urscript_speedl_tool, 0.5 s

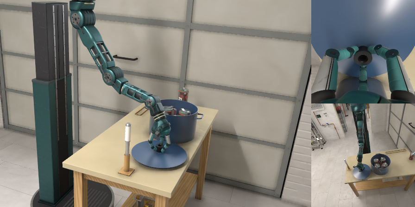R 71 745 1435, 0 100 1, -73 -1 68, 26, tips 0 -22 151, 18 11 151, -19 11 151. Base. Camera 793, 2 33 94, 100 -7 0

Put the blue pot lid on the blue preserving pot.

speedl(in_tool([0.000, 0.000, -0.219, 0.00, 0.00, 0.00]), a=5)
rq_move(235)
set_thumb([0.000, 0.010, -0.009])
set_index([-0.011, -0.007, -0.012])
set_middle([0.013, -0.007, -0.013])
set_base([0.000, 0.000, 0.000])
